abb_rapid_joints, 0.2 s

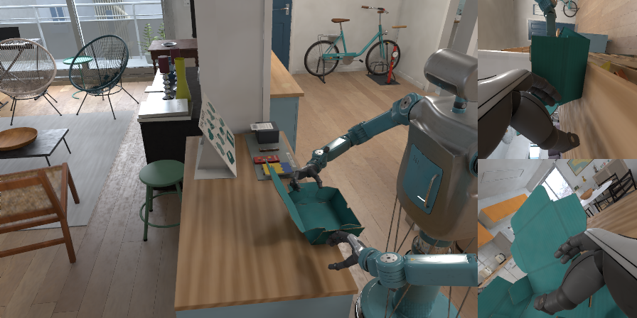R joints 32 44 -45 96 139 -19 -8, 518 -92 952, -3 99 -11, 100 3 3, 71, tips 15 4 124, 21 89 125, 4 89 125. L joints 75 66 -90 91 -19 40 38, 533 244 930, 62 -40 -68, 25 92 -30, 62, tips 15 -8 124, 21 -85 125, 4 -85 125. Torso joints 298. Base. Camera 876 1012 1737, -7 -86 -50, -100 9 -2
T_ROB_R: MoveAbsJ [32.3,43.8,-44.9,96.4,139.0,-18.6,-7.5], vmax, fine, tool0;
T_ROB_R: g_MoveTo 70.5;
T_ROB_R: Set_thumb [14.8,3.8,124.0];
T_ROB_R: Set_index [21.5,89.3,125.0];
T_ROB_R: Set_middle [4.3,89.3,125.2];
T_ROB_L: MoveAbsJ [75.3,66.3,-89.7,90.5,-18.7,39.8,37.7], vmax, fine, tool0;
T_ROB_L: g_MoveTo 62.4;
T_ROB_L: Set_thumb [15.2,-8.0,124.3];
T_ROB_L: Set_index [21.4,-85.4,125.0];
T_ROB_L: Set_middle [4.5,-85.3,125.0];
Set_torso [298.2];
Set_base [0.0,0.0,0.0];

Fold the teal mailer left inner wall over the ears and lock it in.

T_ROB_R: MoveAbsJ [31.0,45.1,-45.4,98.5,138.7,-17.3,-6.7], vmax, fine, tool0;
T_ROB_R: g_MoveTo 71.1;
T_ROB_R: Set_thumb [14.9,3.4,124.0];
T_ROB_R: Set_index [21.5,89.6,125.0];
T_ROB_R: Set_middle [4.3,89.5,125.2];
T_ROB_L: g_MoveTo 62.8;
T_ROB_L: Set_thumb [15.7,-8.3,124.3];
T_ROB_L: Set_index [21.5,-85.9,125.0];
T_ROB_L: Set_middle [4.5,-85.5,125.0];
Set_base [-0.1,0.1,0.0];
